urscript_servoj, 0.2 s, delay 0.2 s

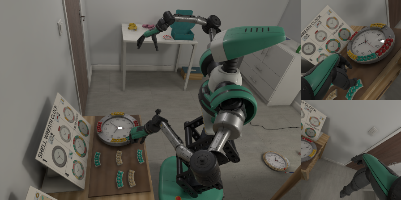R joints 3 115 22 117 101 -66 37, 442 -309 409, 0 0 -100, 100 0 0, 96, tips 15 -12 123, 21 106 124, 4 106 125, -13 107 122, -28 104 102. L joints 64 66 -86 128 30 -63 72, 426 175 79, 1 -1 -100, -100 7 -1, 20, tips 15 -22 124, 15 -71 125, 6 -43 74, -10 -40 65, -21 -39 60. Torso joints 316. Base. Camera 369 909 955, 1 -79 -62, -99 -9 10
servoj([0.0579, 2.0020, 0.3856, 2.0350, 1.7621, -1.1576, 0.6399]) # right
rq_move(0) # right
set_thumb([0.015, -0.012, 0.123]) # right
set_index([0.021, 0.106, 0.124]) # right
set_middle([0.004, 0.106, 0.125]) # right
set_ring([-0.013, 0.107, 0.122]) # right
set_little([-0.028, 0.104, 0.102]) # right
servoj([1.1119, 1.1439, -1.5086, 2.2260, 0.5186, -1.0950, 1.2630]) # left
rq_move(202) # left
set_thumb([0.015, -0.022, 0.124]) # left
set_index([0.015, -0.071, 0.125]) # left
set_middle([0.006, -0.043, 0.074]) # left
set_ring([-0.010, -0.040, 0.065]) # left
set_little([-0.021, -0.039, 0.060]) # left
set_torso([0.316])
set_base([0.000, 0.000, 0.0000])

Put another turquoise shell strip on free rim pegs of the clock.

servoj([0.0573, 2.0019, 0.3849, 2.0355, 1.7607, -1.1567, 0.6404]) # right
servoj([1.0610, 1.1971, -1.5594, 2.2606, 0.4074, -1.2400, 1.5562]) # left
rq_move(203) # left
set_index([0.015, -0.070, 0.125]) # left
set_little([-0.020, -0.039, 0.060]) # left
set_base([0.000, 0.000, 0.0003])
